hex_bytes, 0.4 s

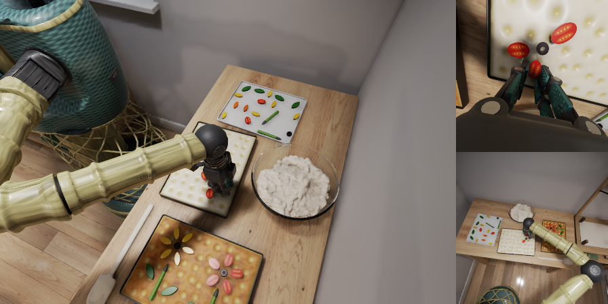R -41 753 378, 9 100 -3, 34 0 94, 21. Camera 802, -3 83 56, 100 4 0

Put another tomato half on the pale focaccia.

80580482B800800800D35
